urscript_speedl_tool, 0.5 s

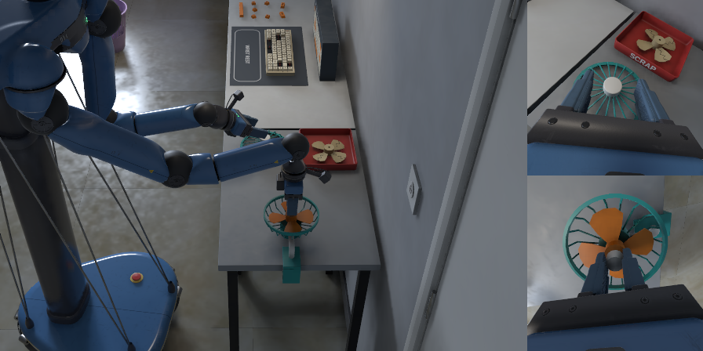R 98 1376 1388, 0 100 0, 0 0 -100, 25. L 0 1402 1782, 73 55 40, 48 0 -88, 62. Camera 2251, 1 67 74, 100 -1 0

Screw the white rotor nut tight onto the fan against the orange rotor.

speedl(in_tool([0.001, 0.000, 0.015, 0.00, 0.00, 0.00]), a=5) # right
rq_move(254) # right
speedl(in_tool([0.000, 0.000, 0.000, 0.00, 0.00, 0.00]), a=5) # left
rq_move(86) # left
